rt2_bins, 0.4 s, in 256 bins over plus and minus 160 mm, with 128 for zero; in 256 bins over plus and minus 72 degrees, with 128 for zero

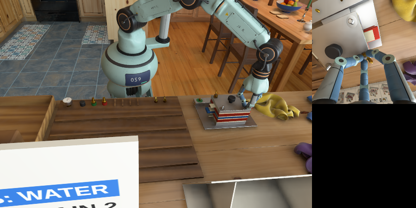R 543 324 114, -1 1 -100, 90 44 0, 9, tips 0 -10 145, 20 2 147, -6 4 143. Base. Camera 1040 -330 681, -70 32 -63, 38 92 5

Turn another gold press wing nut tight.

0 128 128 132 128 128 168 200 128 114 130 137 135 130 116 135 130 128 128 128
